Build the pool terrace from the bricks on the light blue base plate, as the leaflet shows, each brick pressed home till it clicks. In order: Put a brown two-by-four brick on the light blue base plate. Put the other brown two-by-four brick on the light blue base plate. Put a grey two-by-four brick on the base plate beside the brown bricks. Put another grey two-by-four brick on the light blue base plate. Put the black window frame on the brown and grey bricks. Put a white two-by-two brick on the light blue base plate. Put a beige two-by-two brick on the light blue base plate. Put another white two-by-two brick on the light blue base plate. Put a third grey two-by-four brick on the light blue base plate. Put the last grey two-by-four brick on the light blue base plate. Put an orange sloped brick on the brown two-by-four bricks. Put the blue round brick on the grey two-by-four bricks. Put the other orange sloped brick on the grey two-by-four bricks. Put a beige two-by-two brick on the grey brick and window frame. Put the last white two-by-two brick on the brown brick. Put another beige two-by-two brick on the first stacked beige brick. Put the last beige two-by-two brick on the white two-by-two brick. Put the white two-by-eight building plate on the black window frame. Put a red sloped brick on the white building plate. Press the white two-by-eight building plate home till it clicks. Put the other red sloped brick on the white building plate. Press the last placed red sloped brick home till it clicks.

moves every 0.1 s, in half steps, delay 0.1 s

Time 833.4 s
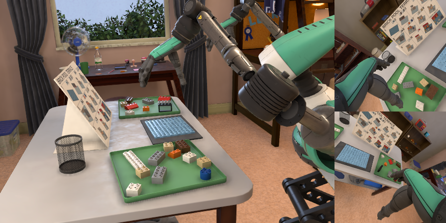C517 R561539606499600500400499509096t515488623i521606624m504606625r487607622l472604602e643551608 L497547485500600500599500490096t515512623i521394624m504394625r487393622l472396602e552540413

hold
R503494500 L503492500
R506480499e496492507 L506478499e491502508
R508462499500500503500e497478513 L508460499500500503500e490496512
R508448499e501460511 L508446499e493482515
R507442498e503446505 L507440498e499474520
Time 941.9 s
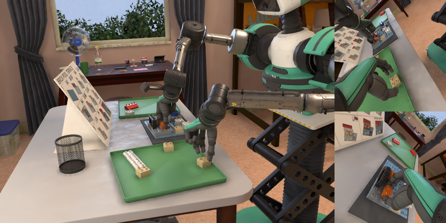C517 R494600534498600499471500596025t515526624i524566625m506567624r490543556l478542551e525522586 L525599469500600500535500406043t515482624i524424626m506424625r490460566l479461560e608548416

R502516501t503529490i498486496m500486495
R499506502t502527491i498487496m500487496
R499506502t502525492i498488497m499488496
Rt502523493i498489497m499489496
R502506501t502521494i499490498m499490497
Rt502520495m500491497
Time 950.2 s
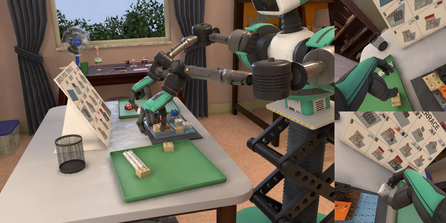C517 R472593567500600500400500493026t516527624i523568625m506567625r490543556l478542551e542526640 L485593502500600500593500537043t515482624i524424625m506424625r490459561l479460556e566541447

R531518443498462499500 L479506361500482500500r500500502e539500452
R514522473498482499500 L480508364500482500500e533502460
L481510368500484500500e528504466
L484512394500486500500e521506478
L489520431499490502500e512508489
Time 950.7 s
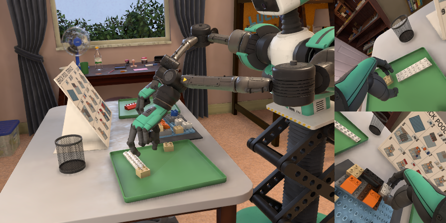C517 R479596554500600500407500463026t516527624i523568625m506567625r490543556l478542551e540526638 L480595471500600500587500549044t515483624i524424625m506424626r490460566l478461560e575542435

L497524469
L500516490
hold
hold
hold
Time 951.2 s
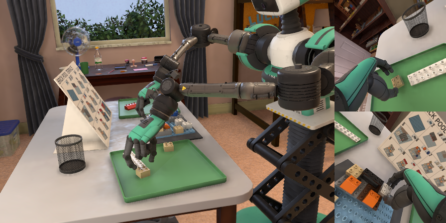C517 R479596554500600500407500463026t516527624i523568625m506567625r490543556l478542551e540526638 L478598458500600500584500554044t515483624i524424625m506424626r490460566l478461560e577543434

hold
R505500497497502500500 L500508503
R511500493496504502500 L499516504500500497500
R512502492496504502500 L499524504
R509502495499504502500 L500524503t500497500i500503500m500503500
R504504498 L501522498t500495500i500505500m500506500
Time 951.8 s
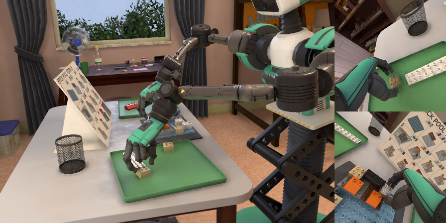C517 R481596553499600497406498465026t516527624i523568625m506567625r490543556l478542551e540527638 L478602459501600500584500554043t515483624i524424625m506424626r490460566l478461560e576544435

R501504498 L501514498i500505500
R500506500 L500506500t500496500i500505500m500506500
R499506502 Lt500497500i500505500m500506500
R500512500 Lt500497500i500505500m500506500
R502518501t503533486i498482494m499485493 Lt500499500i500506500m500506500
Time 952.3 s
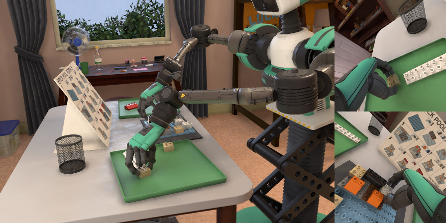C517 R481597553499600498406498466026t516527624i523568625m506567625r490543556l478542551e540527638 L478604459501600500584500554030t515477624i524432626m506432626r490460566l478461560e576546435

R503524500t504537484i498481494m499483493 Li500501500m500502499
R502528501t504538483i498480493 Lt501484497i499507498m500507497r500500499l501500499
R502528501m499483493 Lt503468489i498513495m500513493r500500497l501500497
R502530501 L498502499t504459483i497519493m499518491
R502530501 Lr500500497l501500497
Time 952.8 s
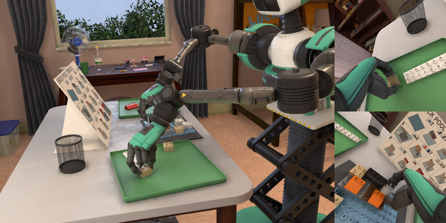C517 R481598553498600497406497466025t515527624i524568625m506567624r490543556l478542551e540528638 L478604459500600500584500554026t515476624i524435625m506435625r490460564l479461558e576546435

R502528501t504534486i498482494m500484494 Li497520493m499520491r500500497l501500497
R502516501t503529490i498485496m500487496
R502506501t503525492i498487497m500489497 Li497521492r500500497l500500498
R502504501t502522493i499488497m500491497 Lr500500497l500500498
Rt502519494i499490497m500492497
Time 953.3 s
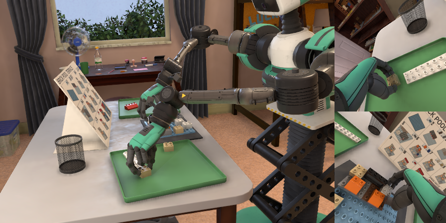C517 R481598553499600497406498466026t515527624i523568625m506567625r490543556l478542551e540528638 L478604459501600500584500554025t515475624i523434625m506435625r491460560l479461554e576546435

Rt502517496i499491498m500493498
Rt501516496 Lr499499498l500499499
Rt502520494i499489497m500491497
R500504500t501511498i500494499m500495499
R500500500t500500499i500500499m500499500e502492501 Lr500498499l500499499
Rt500499500i500501500m500501500
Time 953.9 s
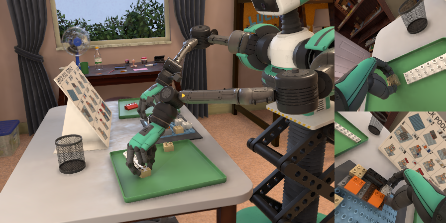C517 R481598553499600497406498466027t515526624i524568625m506568625r490543556l478542551e540528638 L478604459501600500584500554025t515475624i523434625m506435625r490459557l479460552e576546435

Rt500499500i500502500m500502500
R498492499t500499500i500502500m500502500 L502492504
R493474496500502500500t500498500i500503500m500503500 L501474511500502500500
R475450487500506500500t500494500i500506500m500506500r500499502l500499501 L507462539502504501500
R446430474501512498500t500493500i500505500r500498504l500498504 L514460581500508500500
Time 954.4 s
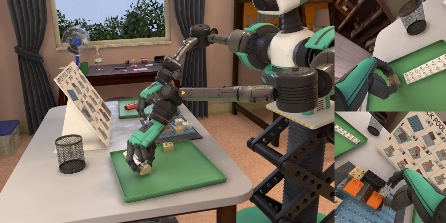C517 R480595552499600497406498467034t515523624i524572625m506571625r490543556l478542551e540527637 L478601460501600500585500553025t515475624i523434625m506435625r490458556l478459551e576545435

R421418461503516500500t500495500r500496505l501497504e462460433 L518466616500512500500e474484525
R408414455503520500500t500498500r500498506l501499505e459456417 L519470632500516500500e466484535
R409418456503520500500e463464413 L520476636500516500500e462488544
R416424460501518498500l500500503e469474415 L521476639501516498500e461492551
R436448468502514501500r500500502 L522476637501514498500e460492558
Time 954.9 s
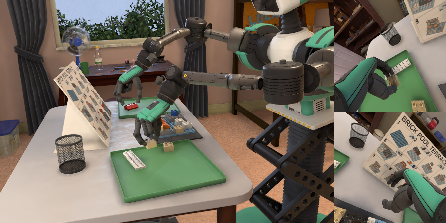C517 R460576542501600500402500481044t515517624i524576625m506576625r490540563l479540557e532518622 L483594490500600500590500544025t515475624i523434625m506435625r490458556l478459551e570542441

R461480481502508501500r500500502l500500502 L522474637500514500500e462492565
R481504492502504501500 L522476634500514500500e464492569
R493506499r500500502 L520478630500516500500e467492571
L516492604501512498500e475498562
L511508566500508500500e484504541
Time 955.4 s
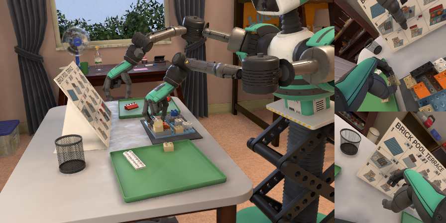C517 R453572539501600500401501486044t515517624i524576625m506576625r490540566l479539559e528516611 L488588523500600500595500531025t515475624i523434625m506435625r490458556l478459551e560539458

L506516531
L502512510
hold
hold
hold
hold
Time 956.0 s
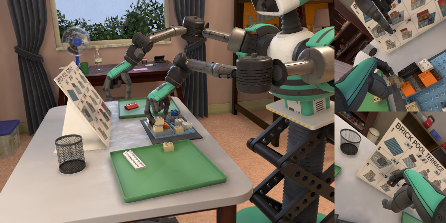C517 R453572539500600500401500486044t515517624i524576625m506576625r490540566l479540559e528517611 L489590529501600500596500530025t515475624i523434625m506435625r490458556l478459551e558540463

L497502503502504501500
L495506506504506501500
L495506506504506501500
L496504505503504503500
L500504503
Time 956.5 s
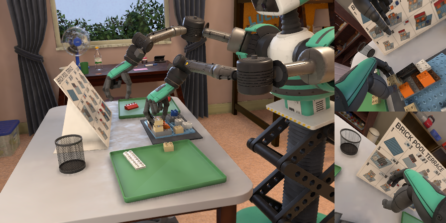C517 R453572539500600500401500486044t515517624i524576625m506576625r490540566l479540559e528517611 L488591530500600502596500527025t515475624i523434625m506435625r490458556l478459551e558541463

L502508501
L501508498
L500508497
L500514497
L500520500
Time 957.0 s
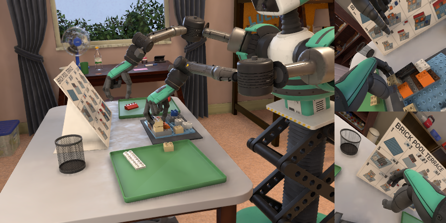C517 R453572539500600500401500486044t515517624i524576625m506576625r490540566l479540559e528517611 L488592531499600502597501526025t515475624i523434625m506435625r490458556l478459551e558542463

L500526500
L501528498
L501530498
L501532498500500497500
L501534498
L501530498t503470489i499516495m499515494l500499500
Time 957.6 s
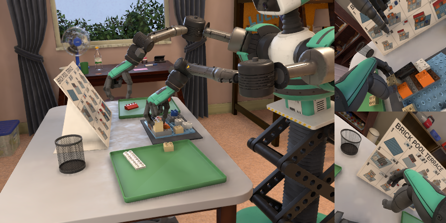C517 R453572539500600500401500486044t515517624i524576625m506576625r490540566l479540559e528517611 L488594531498600503597501526025t515475624i523435625m506435625r490458556l478459551e559543463

L501520498t501489498i500505499m500505499
L501508498t500500501i499500500m500500501l500501500
L500506500t500499500i499500500m501500500l500501500
Lt500499500m500501500
Lt500492499i501502499m500502499r500502509l501502508
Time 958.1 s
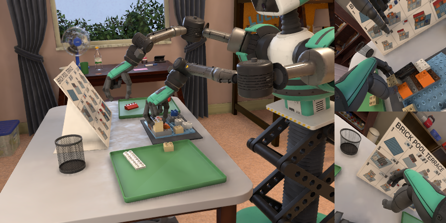C517 R453572539500600500401500486044t515517624i524576625m506576625r490540566l479540559e528517611 L488593531499600503597500526029t515477624i523434625m506434625r490458556l478459551e558543463

Lt501484497i500506498m500505498r500502507l501501506
Lt502474493i499511497m500510496r500500504l501500503
L501504498t501488497i499505499m500505498r500500498l500500498
L501500498t500502500i499500500m500500501r500499496l500500498
Lt500503500i500499500m500499500r500500497l500500498
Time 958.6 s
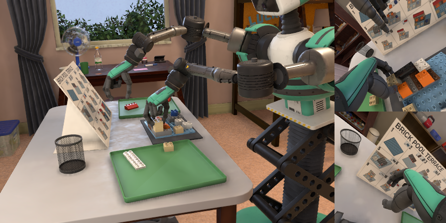C517 R453572539500600500401500486044t515517624i524576625m506576625r490540566l479540559e528517611 L488594531499600503597500526027t516476624i523434625m507434625r490459561l478461556e559543463

L500500500t500503500i500498500m500498500
L501490498t500503500i500497500m500498500r500500499l500500498
L501472496t500503500i500497500m500497500l500500499e500480497
L498452475500498500500i500495500m500494500r500500502l500500501
L492442437500496500500t500501500r500501504
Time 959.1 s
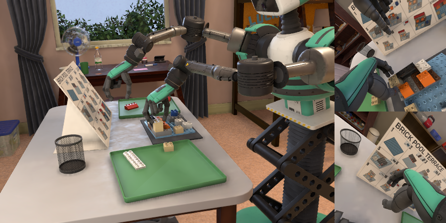C517 R453572539500600500401500486044t515517624i524576625m506576625r490540566l479540559e528517611 L488590530499600502597500526035t515481624i523430625m507431625r490459559l478461553e559542462

L489452397500494500500r500501504
L485468374498494499500r500500504l501500502e537486424
L486486366498494499500r500500502e542492423
L485490364498494499500t500499500r500500502e546494429
R505504497 L485494364498492499500r500500502l500500502e546500434
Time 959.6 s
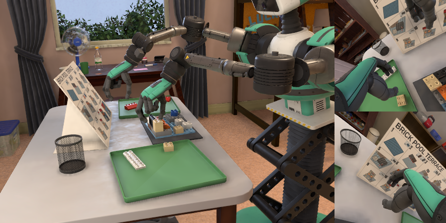C517 R453572539500600500401500486044t515517624i524576625m506576625r490540566l479540559e528516611 L485582503499600502595500530040t515481624i523427625m507426625r490460564l479461556e566537447

R516506487 L485492364498492499500e543498445
R534518468 L485496364498492499500l500500502e543500450
R554526446 L485492364500494500500l500500502e541498456
R571538432 L487494365499494502500e539500462
R581544427 L487496371497494500500e533502470
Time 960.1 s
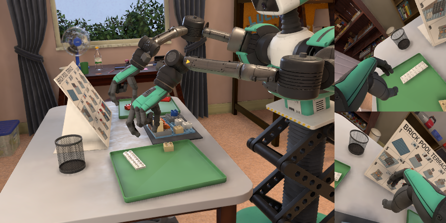C517 R461576531500600500401500486044t515517624i524576625m506576625r490540566l479540559e528516609 L481580469500600501593500536039t515480624i523427625m507426625r490460566l479461559e577537433

R583542424 L488502395497494500500e524502481
R585544422 L492516434500496500500
R583542421 L497520469
R583544421500500500500
R581544424e495508431
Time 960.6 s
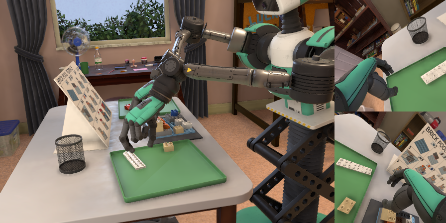C517 R482587512500600500401501486044t515517624i524576625m506576625r490540566l479540559e526517599 L479583449500600501592500539039t515480624i523427625m507426625r490460566l478461560e582538429

R577544429
R561542444
R536536465
R514526486
R504514498
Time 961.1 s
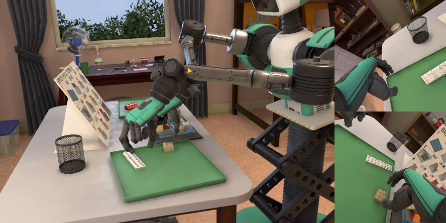C517 R497598498501600500401501486044t515517624i524576625m506576625r490540566l479540559e525520584 L479583449500600501592500539039t515480624i523427625m507426625r490460566l478461560e582539429

hold
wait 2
Lt499501501i500498501
Lt499508501i499490502m499508497
Lt500519501i496479501m498522480
Lt500526499i493476499m499529460
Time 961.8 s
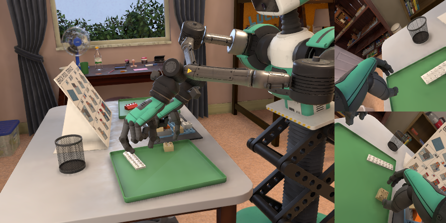C517 R497599498501600500401501486044t515517624i524576625m506576625r490540566l479540559e525521583 L479583450500600500592500539042t515482625i523423626m506428625r490460566l478461560e582539429

Lt500524498i494478497m501521455
Li495488497m501508471
Lt500507498i498494498m501502490
Lm500500496
hold
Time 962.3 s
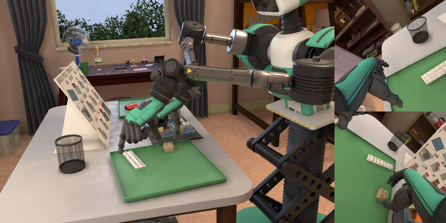C517 R497599498501600500401501486044t515517624i524576625m506576625r490540566l479540559e525521583 L479583450500600500592500539070t515511623i515395624m506457577r490460566l478461560e582539429

hold
hold
hold
R507504498499500502500 Lt500490502i500509502
R513508497 L501500498t500485502i500515502
R511514499 L503502497t501484499i500516498
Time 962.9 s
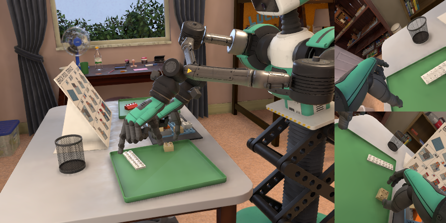C517 R498599498500600500401500486044t515517624i524576625m506576625r490540566l479540559e525521583 L479583450500600500592500539065t515508624i515399625m506457574r490460566l478461560e582539429

R506518499 L503502497t500488494i500512493
R502522501 L503502497t500489487i500511485
R502522501t500503500i500497500m500497500 L502504494t501490484i501511485
R500516500t500505500i500495500m500495500 L505504491t501490488i501510490
R500510500 L505506491t501488493i501510496
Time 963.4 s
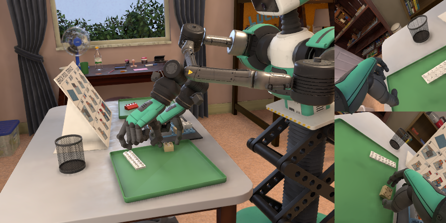C517 R499603498500600500401500486043t515518624i524576625m506575625r490540566l479540559e525524582 L479583449500600500592500539034t516488613i516421612m506457574r490460566l478461560e583539428

R500504500t500504500i500495500m500495500 L506506489500498500500t501490498i501506499
Rt500503500i500495500m500495500 L506508489t501496499i501505499
Rt500503500i500495500m500495500 L506508487t500499500i500503500
Rt500503500i500495500m500495500 L507508485
Rt500499500i500498500m501500500 L508510484
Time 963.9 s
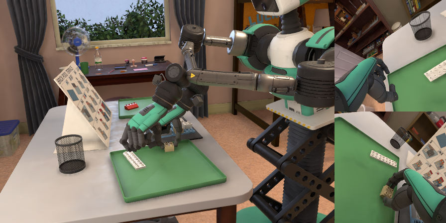C517 R499605498500600500401500486030t515523624i524567625m506567625r490540566l479540559e524525582 L480586446500600500592500540018t517477606i517431608m506457574r490460566l478461560e584540427

R500496500t501514497i499494498m500494497r500500499l500500499 L508512484i500502499
R500484500t503530491i498487496m500487495r500500497l500500498e503486500 L508512484t500494498i501507497m500500498r500500498l501500498
R500464503t505540483i498482493m499482491l501500497e504478508 L507512482t500498500i500501500m500500501r499500500l501500500
R496436517t504538484m499482492r500500497e505464525 L508510484t501495499i501504499m500500499r500500499l500500499
R491416536500498500500t504539484i497480493m499480492r500500497l501501498e507456555 L509512486t500500501i499497502m500500501r500500501l500500501
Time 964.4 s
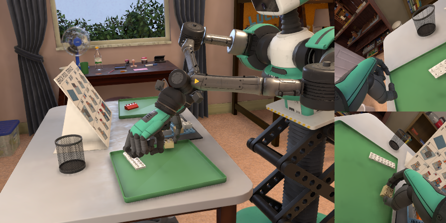C517 R499600498500600500401500486025t515526624i524566625m507566625r491540564l479540557e525522583 L482589441500600501592500540013t517474606i518435607m506457573r490460565l479461559e587541425

R479414566500494500500t504538484l500500498e509456580 L506512489
R473424589500492500500m498480491r500500497l500500498e513466604 L505512491i499497501
R469440607501492498500e520480615 L504512493t500501500
R467446610501490498500i498480493r500500497l500501498e527488618 L504508495
R467456613501490498500e535494614 L503512497
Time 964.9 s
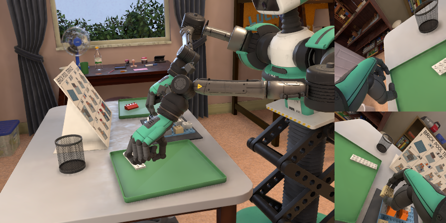C517 R492582518500600500402499481025t515525624i522566625m505565625r491540560l479540554e528513603 L484592439500600500592500540014t517473606i517432608m506457574r490460566l479461559e589542424

R465452611500490500500 L500506497
R467460613500492497500t504539483r499501498l500501498 L500508500
R467468610500492497500 L502504501
R472496594500492500500e540524571
R480530569502494501500r500502499e527524548 L500502500
